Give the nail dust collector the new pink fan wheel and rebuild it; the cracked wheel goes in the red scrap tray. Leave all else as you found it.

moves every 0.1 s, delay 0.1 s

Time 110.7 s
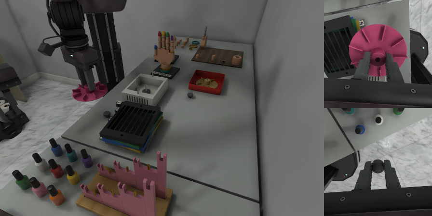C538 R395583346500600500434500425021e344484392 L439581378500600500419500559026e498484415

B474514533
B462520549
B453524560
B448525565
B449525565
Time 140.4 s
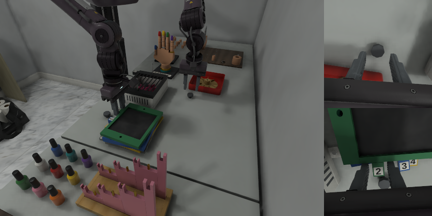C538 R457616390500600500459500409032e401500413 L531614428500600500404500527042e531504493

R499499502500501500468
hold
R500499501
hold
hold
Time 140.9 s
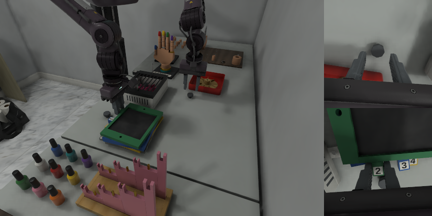C538 R457616390500600500459500409019e401501413 L531614428500600500404500527042e531504493

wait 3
R500486502
R500471502
R500458501
R500451502e492473500
R501449508e491472501
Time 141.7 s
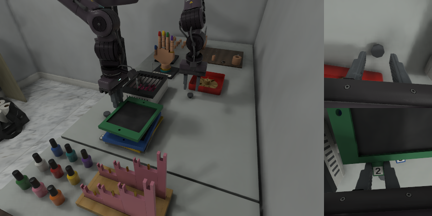C538 R457603390500600500459500409019e396491413 L531614428500600500404500527042e531504493

R501453516500499500500e491476502
R503467530
R505482544500499500500
R505493551500498500500
R505498553
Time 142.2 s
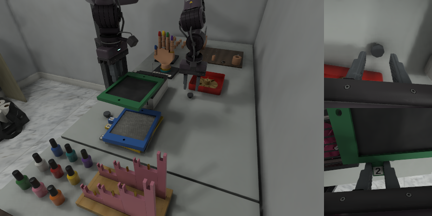C538 R458585405500600499460500408019e391483413 L531614428500600500404500527042e531504493

R505500553501498500500e510500500
R505499553e516499501
R505499553500498500500e518500501
R505499552
R505499548500498500500
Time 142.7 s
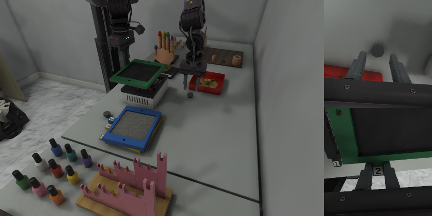C538 R461585434500600500463500407019e399484414 L531614428500600500404500527042e531504493

R504500542
R502501529
R501503517
R500508508
R500511503
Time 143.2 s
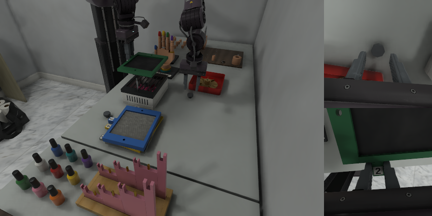C538 R463586450500600500465500406019e407486415 L532614428500600500404500527042e531504493

R500507501500500499500
hold
R499499501
hold
R499500501
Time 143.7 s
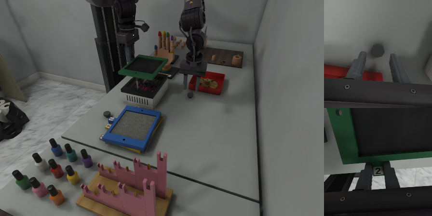C538 R463589450500600500465500406019e407488415 L531614428500600500404500527042e531504493

R500503500
R500507500
R499509501499500500500
R499511501e506503501
R500511501e505504501
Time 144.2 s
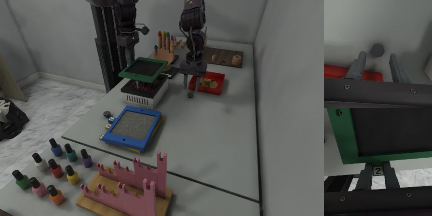C538 R463593450500600500465500407019e408489415 L532614428500600500404500527042e531504493

R500510501
hold
R500501501
hold
hold
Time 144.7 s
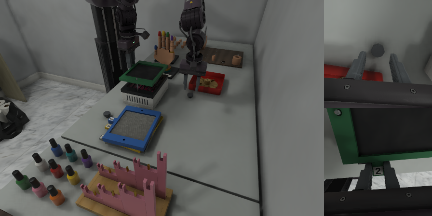C538 R463596450500600500465500406019e409491415 L532614428500600500404500527042e531504493

R500506501
R500513501
R499517501
R499518500
R499515501
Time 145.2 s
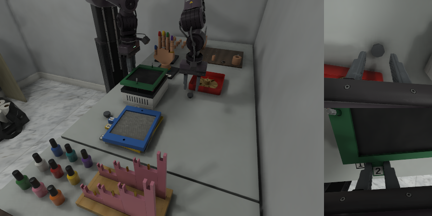C538 R463604450500600500465500407019e410496415 L532614428500600500404500527042e531504493

R500510501500500500513
R500505501
hold
hold
hold
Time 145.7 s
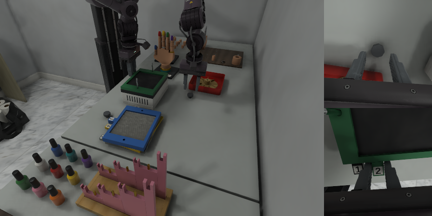C538 R463607450500600500465500406032e411498415 L532614428500600500404500527042e531504493

hold
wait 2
R499489501
R499479501e497485500
R499479499
R499486496
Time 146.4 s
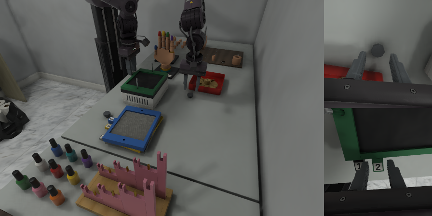C538 R463601450500600500465500407032e410493415 L531614428500600500404500527042e531505493

R498492488
R496497479500499500500
R494499466
R493500456500499500500
R492500451500498500500e479494497
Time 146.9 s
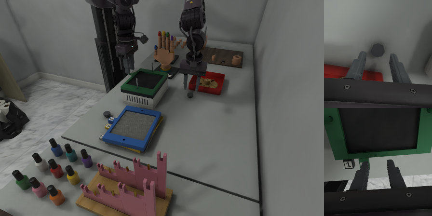C538 R461598437500600500465500406032e401491413 L532614428500600500404500527042e531505493

R491499450e485494499
R492499449500499500500e487495499
R492500449500499500500e492498500
R492499449499499500500
R491499450499499500500
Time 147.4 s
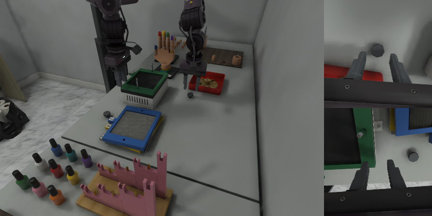C538 R456599409500600500468500405032e393488413 L531614428500600500404500527042e531505493

R492499450499498500500
R492503451
R494514458500499500500e511519498
R495525468e515528499
R496530482e514529501
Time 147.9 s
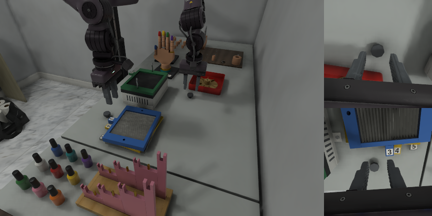C538 R453603383500600501470501404032e396495413 L532614428500600500404500527042e531504493

R499526495e511523502
R500514501
hold
R500499502
hold
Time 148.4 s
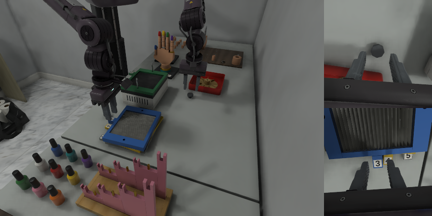C538 R452612379500600500471500404032e398501413 L531614428500600500404500527042e531504493

hold
hold
R500510502
R499519502
R499520502
